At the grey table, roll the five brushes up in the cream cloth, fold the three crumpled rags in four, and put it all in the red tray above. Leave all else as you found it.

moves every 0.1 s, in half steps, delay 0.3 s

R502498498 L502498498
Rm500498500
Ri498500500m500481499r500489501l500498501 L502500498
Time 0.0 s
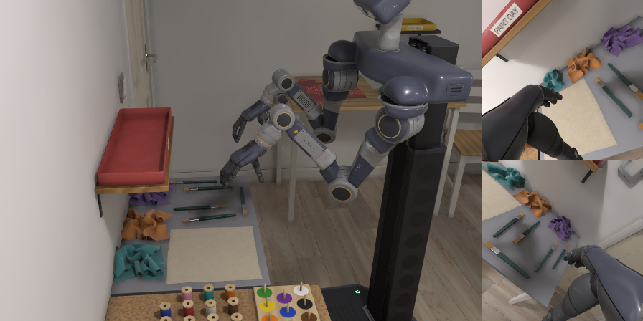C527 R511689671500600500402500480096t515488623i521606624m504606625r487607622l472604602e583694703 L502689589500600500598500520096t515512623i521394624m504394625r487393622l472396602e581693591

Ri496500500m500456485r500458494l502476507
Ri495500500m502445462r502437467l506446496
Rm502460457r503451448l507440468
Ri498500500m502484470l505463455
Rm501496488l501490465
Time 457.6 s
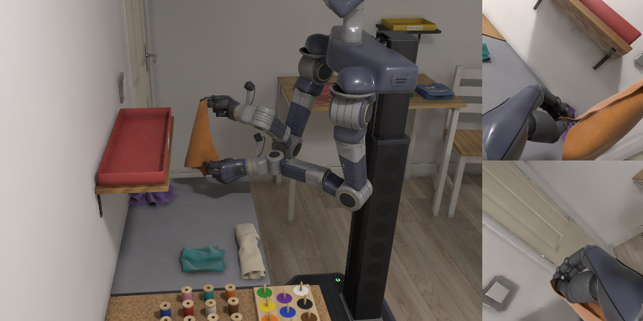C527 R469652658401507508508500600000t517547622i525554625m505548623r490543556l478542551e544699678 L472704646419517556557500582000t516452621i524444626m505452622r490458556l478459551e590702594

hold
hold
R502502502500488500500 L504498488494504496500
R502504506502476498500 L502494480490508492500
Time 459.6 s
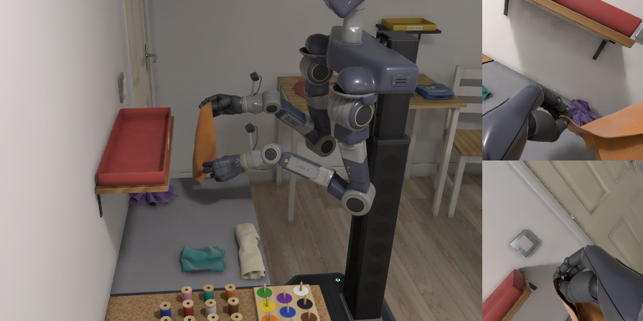C527 R469658660422517440439499579000t517548622i525554625m505548623r490543556l478542551e578703691 L473699629442550564576505565000t517450621i526445626m506452622r490457556l478459551e592703587

R500508504508474494500 L502480478488514496500
R500510502508474496500 L500482476488514496500
R500510502508476496500 L500482476488514496500
R500508502508476496500 L502482478488514496500
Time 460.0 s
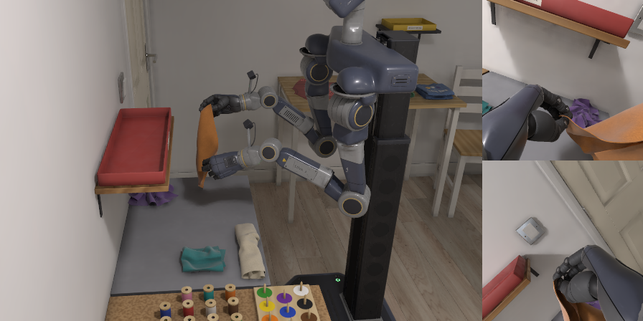C527 R469661661437524427424497565000t517548622i525554625m505548623r490543556l478542551e578703689 L473695624452559564583509555000t517450621i526445626m506452622r490457556l478459551e587703585

R500508502508474496500 L502482478486514494500
R500510502510474496500 L502482478486514494500
R500510502510476496500 L500480480488514496500
R500510502508476496500 L500480482488514498500
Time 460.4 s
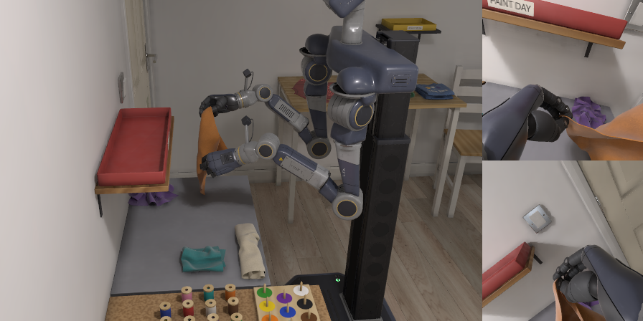C527 R469663661452531418413496549000t517549621i525554625m505548624r490543556l478542551e572704688 L474691619461567563589510545000t517450621i526445626m506451622r490457556l478459551e580704581

R500508502508476498500 L502478486486514498500
R500508502510478500500 L502478488486514498500
R500510502512478500500 L502476492488512500500
R500510502512478500500 L502476494488512500500
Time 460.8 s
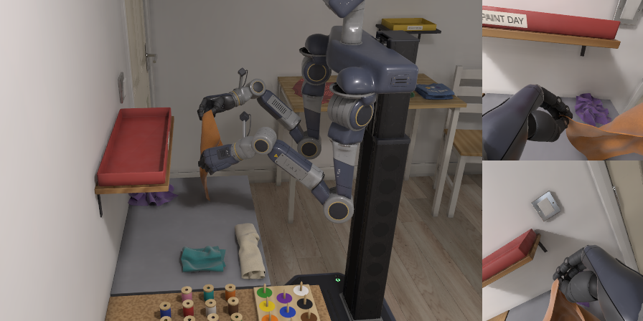C527 R469666661467537413406496534000t517549621i525554625m505548624r490543556l478542551e566704688 L474688615468573560593511535000t517450621i526445626m506451622r490457556l478459551e574704577

R500510502510478502500 L500476496486514500500
R500510500510478502500 L500474494486514502500m499507496
R500510500512480502500 L502474494488512502500
R500510500512480502500 L502476496488512500500
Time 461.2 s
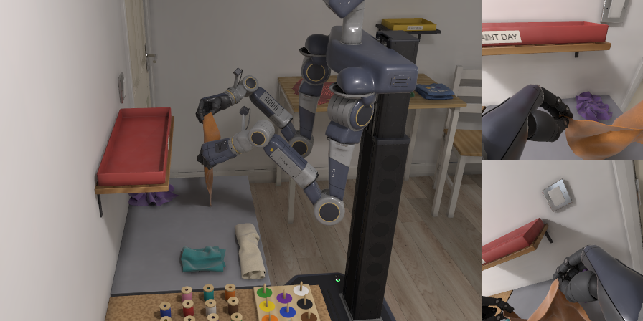C527 R469668661482544412402494517000t517549621i525554625m505549624r490543556l478542551e558703689 L474683613474579556596514525000t517450621i526445626m506451622r490457556l478459551e566702571

R500510500510478502500 L502476496486514500500i494515494
R500510502510478502500 L502476496486514500500
R500510502510480502500 L502474496488514500500
R500510500510480500500 L502474496488512502500
